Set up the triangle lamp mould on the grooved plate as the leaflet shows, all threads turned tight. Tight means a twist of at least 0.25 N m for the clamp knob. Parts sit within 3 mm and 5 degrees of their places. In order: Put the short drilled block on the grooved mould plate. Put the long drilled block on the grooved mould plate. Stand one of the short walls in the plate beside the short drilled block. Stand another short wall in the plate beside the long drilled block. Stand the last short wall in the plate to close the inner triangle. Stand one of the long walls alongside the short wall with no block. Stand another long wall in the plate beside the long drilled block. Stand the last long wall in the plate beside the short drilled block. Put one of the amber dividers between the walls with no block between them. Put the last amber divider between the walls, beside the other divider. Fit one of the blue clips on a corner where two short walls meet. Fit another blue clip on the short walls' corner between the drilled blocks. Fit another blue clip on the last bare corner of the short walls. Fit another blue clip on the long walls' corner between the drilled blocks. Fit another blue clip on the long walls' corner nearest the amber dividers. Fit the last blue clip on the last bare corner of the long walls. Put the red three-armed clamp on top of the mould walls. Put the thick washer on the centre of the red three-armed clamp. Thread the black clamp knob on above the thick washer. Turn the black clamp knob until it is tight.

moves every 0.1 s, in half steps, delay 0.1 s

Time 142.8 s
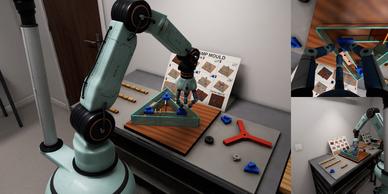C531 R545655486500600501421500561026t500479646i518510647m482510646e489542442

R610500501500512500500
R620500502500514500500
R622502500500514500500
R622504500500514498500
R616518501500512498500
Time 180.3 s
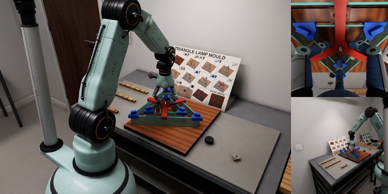C531 R517657501501600500592499539054t500465646i530518647m470517647e478539447

R500492500
hold
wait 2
Rt500494503i506503502m494503502
Rt500478505i519511504m481511504
Rt500463502i532518501m468519502
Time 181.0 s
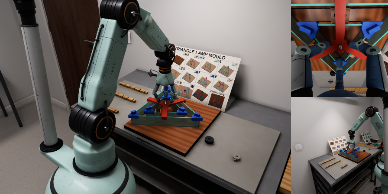C531 R517656501501600500592499539061t500461648i533519648m467519648e477539446

Rt500464498i534519497m466520498
Rt500474496i524514496m476514496
Rt500487497
hold
Rt500498499m498501499
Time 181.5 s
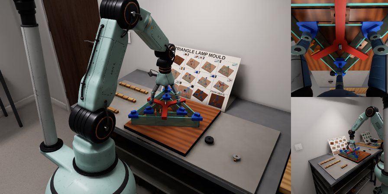C531 R517656501501600500592499539142t500419647i571541647m430540647e477539446

hold
R502498498t500510500i492495500m508496500
R506488495t500513500i490494500m510494500
R518484481m510494500
R538490457t500508499i492495499m509495499
